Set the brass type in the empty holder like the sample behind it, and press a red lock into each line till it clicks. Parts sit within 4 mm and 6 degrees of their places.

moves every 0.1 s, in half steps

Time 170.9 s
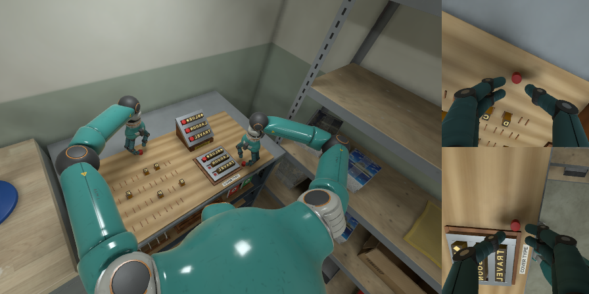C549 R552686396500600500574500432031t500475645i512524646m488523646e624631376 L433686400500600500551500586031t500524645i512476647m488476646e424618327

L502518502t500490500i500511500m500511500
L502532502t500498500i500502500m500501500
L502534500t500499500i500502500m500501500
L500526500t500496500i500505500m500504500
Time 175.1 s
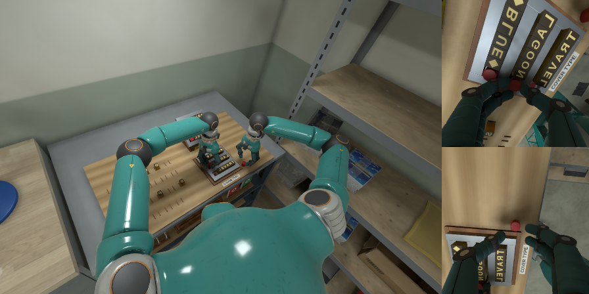C549 R552686396500600500574500432031t500475645i512524646m488523646e624631375 L511689387510599487586485450011t500515644i512484647m488490645e454623341

L500506502507502506500t500494499i500510497
L503506496514502511500
L503506495514500511500t500496499i500509497m500499500
L503506495511500508500t500497499i500506498
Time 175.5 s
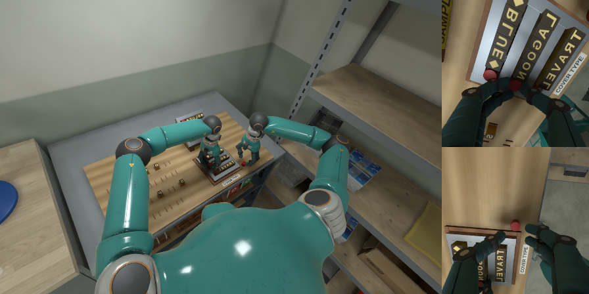C549 R552686396500600500574500432031t500475645i512524646m488523646e624631375 L511690387504600495586494449011t500515645i512484647m488490645e454621341

L503506495509500506500t500499499i500502499
L503506496505500505500t500500499i500499500
L500504498502500502500t500502499i500498500m500498500
L500502498t500503500i500496500m500497500
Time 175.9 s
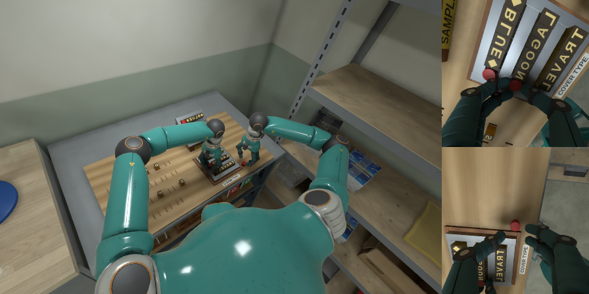C549 R552687396500600500574500432031t500475645i512524646m488523646e624631375 L512690386500600500586500449013t500517645i512484646m488489645e454620341

L500492500t500504500i500495500m500495500
L500478500t500505501i500494501m500493501
L500466500t500506500i500494500m500491501
L495462497t500505500i500496500m500492501
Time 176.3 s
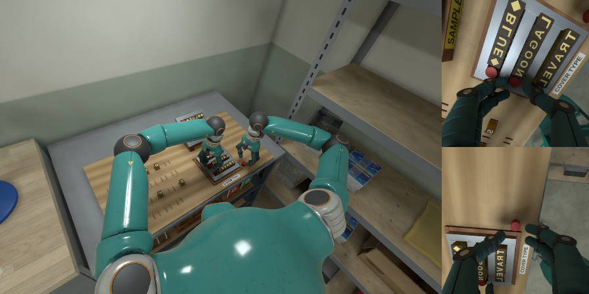C549 R552686396500600500574500432031t500475645i512524646m488523646e624631375 L512686386500600500586500449025t500522645i512478647m488483645e454618341

L469468492t500503500m500494501
L440478484
L417484477m500498501
L404486472
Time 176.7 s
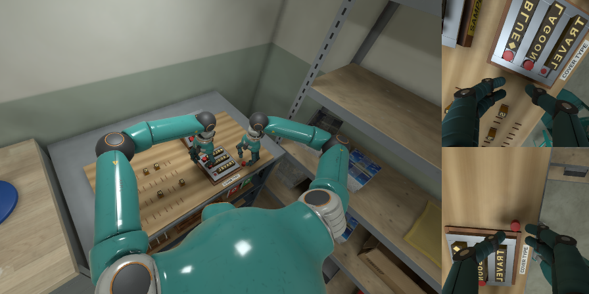C549 R552687396500600500574500432031t500475645i512524646m488523646e624631375 L500681383500600500586500449031t500525645i512476646m488477646e442614337

L400488471
L400490471e422482451
L400490471e427482448
L403488474
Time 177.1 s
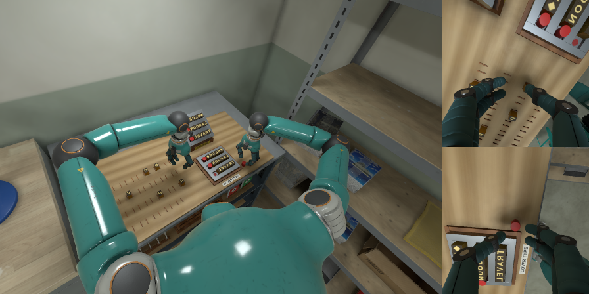C549 R552686396500600500574500432031t500475645i512524646m488523646e624631375 L478678377501600500586500449032t500525645i512476646m488476647e424610325

L425494479
L454494486
L479498494
hold
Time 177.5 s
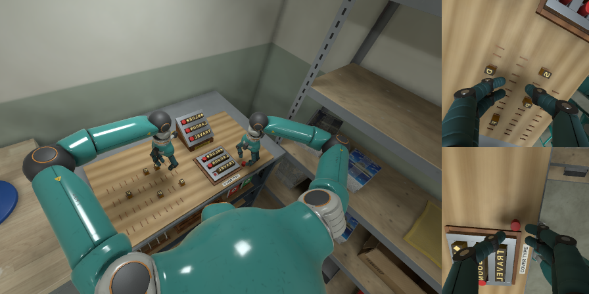C549 R552686396500600500574500432031t500475645i512524646m488523646e624631375 L466677373501600500586499449032t500525645i512476646m488476647e416610318

hold
hold
hold
hold
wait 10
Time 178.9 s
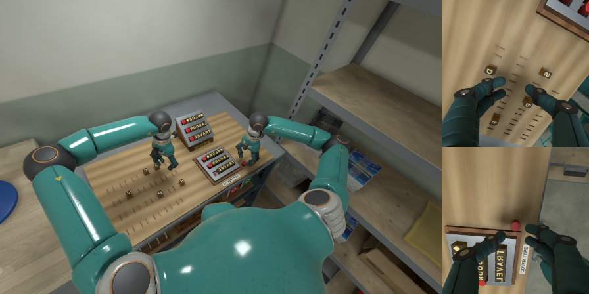C549 R552686396500600500574500432031t500475645i512524646m488523646e624631375 L466677373500600500586500449032t500525645i512476646m488476647e416610319

R498520500t500508500i500492500m500492500
R498536500t500502500i500499500m500499500
R498536500t500505498i500497499m500497499
R500526500t500505500i500496500m500495500
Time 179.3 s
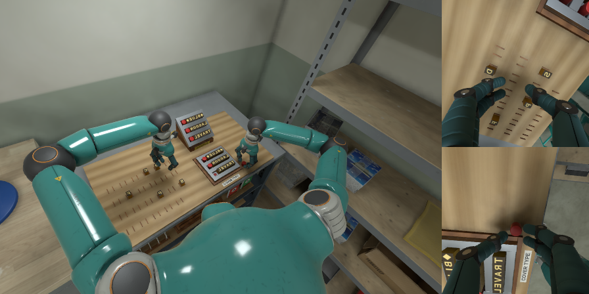C549 R551693396500600499574500432023t500480645i512521646m488520646e624634375 L466677373500600500586500449032t500525645i512476646m488476647e416610319

R500516498t500504500i500496500m500496500
R500504500t500503501i500497501
Rt500503500i500496500m500496500
Ri500496500
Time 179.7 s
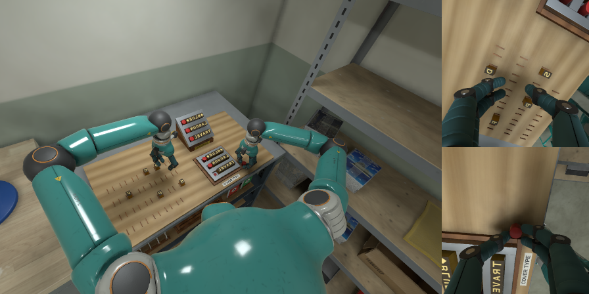C549 R551694395500600500574500432016t500484645i512517647m488515646e624635375 L466677373500600500586500449032t500525645i512476646m488476647e416610319

Rt500502499i500498499m500499500
Rt500505498i500496499m500498499
Rt500508497i500494498m500496498
R500498500m500495498
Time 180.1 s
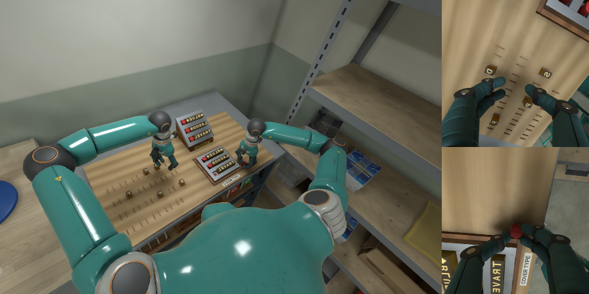C549 R551694395500600500574500432013t500486645i512517647m488515646e624635375 L466677373500600500586500449032t500525645i512476646m488476647e416610319

R500488500i500492497m500494498
R498476500
R493462496t500506498i500491497
R482452490500502500500
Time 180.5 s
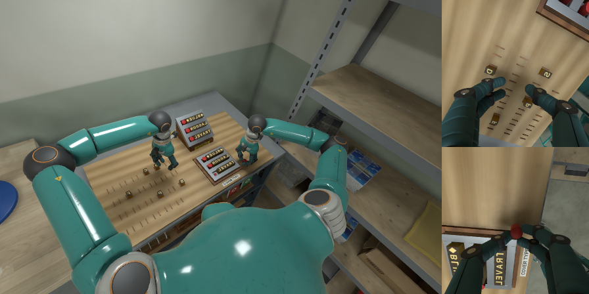C549 R550688395500600500574500432010t500486645i512517647m488510644e624632376 L466677373500600500586500449032t500525645i512476646m488476647e416610319

R456452477504512503500
R428458461505522505500
R413474454507532507500
R408492451508540510500
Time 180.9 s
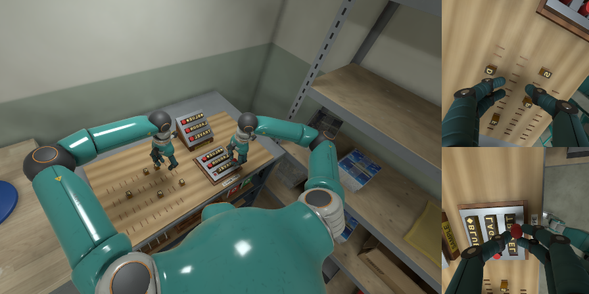C549 R535680386496600505559506420010t500486645i512517647m488509644e613632381 L466677373500600500586500449032t500525645i512476646m488476647e416610319

R408502451508544512500
R414504454506544511500e422518521
R438510465504534509500
R463514480504524509500
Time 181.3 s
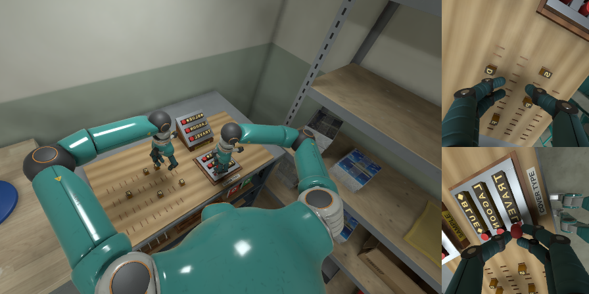C549 R518682378491599511533514407010t500486645i512517647m488509644e597637385 L466677373500600500586499449032t500525645i512476646m488476647e416610319

R484526491503514507500
R496538497
R502528500
R500510500
